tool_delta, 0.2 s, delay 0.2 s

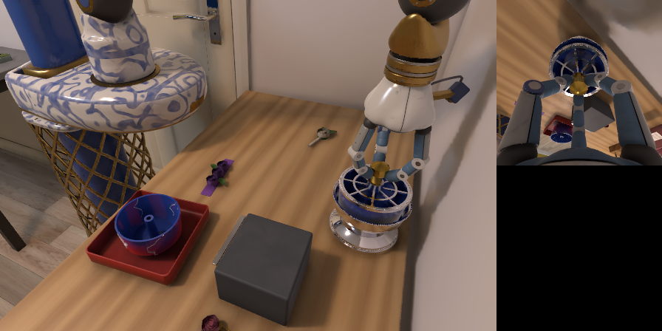R 196 312 380, 0 100 1, -26 1 -97, 23, tips 0 -21 146, 17 8 146, -17 8 146. Base. Camera 1256, -2 62 78, 100 3 0

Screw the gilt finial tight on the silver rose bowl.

R500501498499499422506t500496499i504502500m497502500 B500500500
